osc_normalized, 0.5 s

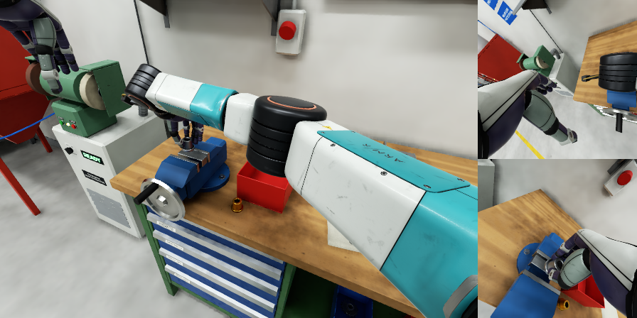R 718 -71 1088, 0 -1 -100, 71 -71 0, 18, tips 15 31 121, 21 62 123, 4 66 123, -12 58 120, -27 61 108. L 626 131 1321, 0 0 -100, -100 0 0, 93, tips 15 10 122, 21 -103 119, 4 -105 123, -13 -106 119, -28 -101 98. Camera 116 -28 1446, 76 -26 -59, -32 -95 0

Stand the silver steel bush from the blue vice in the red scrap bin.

[-0.152, -0.617, 0.064, 0.002, 0.003, 0.000, 0.94, 0.009, 0.039, -0.014, -0.002, -0.011, -0.001, -0.001, -0.021, -0.007, 0.000, 0.000, 0.000, 0.000, 0.000, 0.000, 0.000, 0.000, 0.000, 0.000, 0.000, 0.000, -1.00, 0.000, 0.000, 0.000, 0.000, 0.000, 0.000, 0.000, 0.000, 0.000, 0.000, 0.000, 0.000, 0.000, 0.000, 0.000]
